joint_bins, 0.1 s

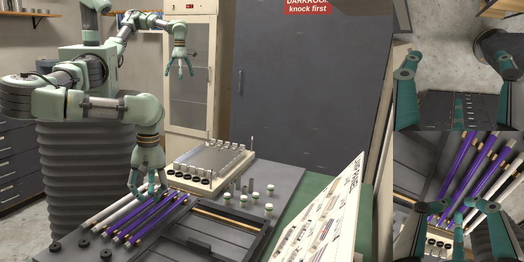R joints 92 103 -102 116 -124 98 19, 264 -544 934, 0 1 -100, -81 58 1, 26, tips 0 -21 146, 18 10 146, -18 10 146. L joints -21 126 25 112 -86 93 -85, 393 376 1142, 0 0 -100, 0 -100 0, 142, tips 0 82 147, 71 -41 147, -71 -41 147. Torso joints 399. Base. Camera 308 -1301 1359, 10 95 -30, 99 -10 2

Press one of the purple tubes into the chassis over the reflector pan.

127 127 125 127 129 123 130 49 128 128 128 128 128 128 128 128 128 128 128 128 128 128 128 128 255 128 128 128 128 128 128 128 128 128 128 128 128 128
